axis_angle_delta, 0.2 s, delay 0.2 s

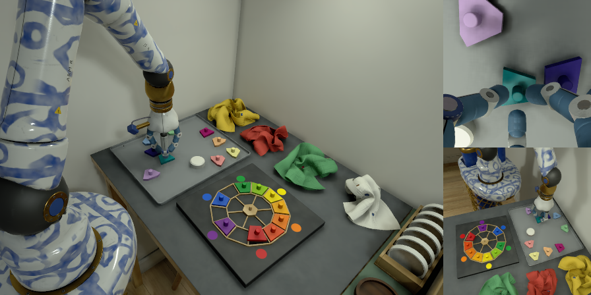R 453 86 40, 1 0 -100, 72 70 1, 19, tips 0 -17 147, 16 9 147, -15 9 147. Base. Camera -47 -406 611, 67 40 -62, 55 -83 6

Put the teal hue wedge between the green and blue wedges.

position: 0.0 0.0 -1.2; rotation: 0.15 -0.94 -0.29 0.1; gripper: 0.0; thumb: 0.0 0.7 0.0; index: -0.7 -0.4 0.0; middle: 0.7 -0.4 0.0
base: 0.0 0.0 0.0
